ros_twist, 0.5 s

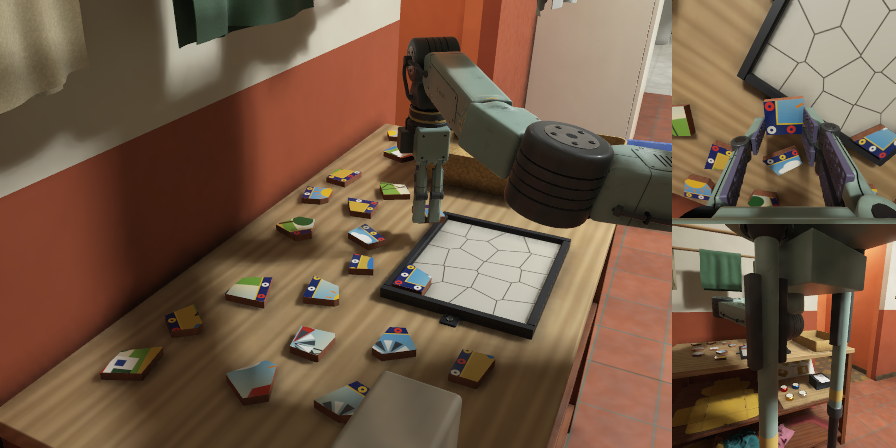R 718 -244 64, 0 0 -100, -26 97 0, 45. Base. Camera 707 776 560, 14 -87 -47, -99 -16 0

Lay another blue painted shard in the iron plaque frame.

twist: {linear: {x: -0.091, y: -0.061, z: -0.021}, angular: {x: -0.02, y: 0.00, z: -1.08}}
gripper: {position: 0.041}
cmd_vel: {linear: {x: 0.000, y: 0.000}, angular: {z: 0.000}}
